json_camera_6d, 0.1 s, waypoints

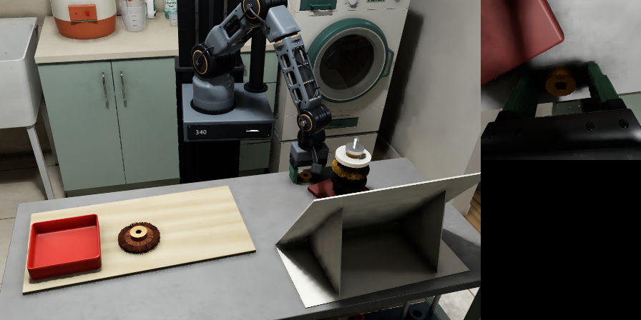R 192 44 1362, -4 82 57, -97 10 -22, 67. Camera 814, 4 -82 -57
{"arm": {"position": [0.192, 0.044, 1.362], "rotation": [0.232, 0.560, -0.796, -0.972, 0.097, -0.215], "gripper": 0.067}}

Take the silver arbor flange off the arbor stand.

{"arm": {"position": [0.191, 0.044, 1.362], "rotation": [0.232, 0.560, -0.795, -0.972, 0.097, -0.215], "gripper": 0.069}}
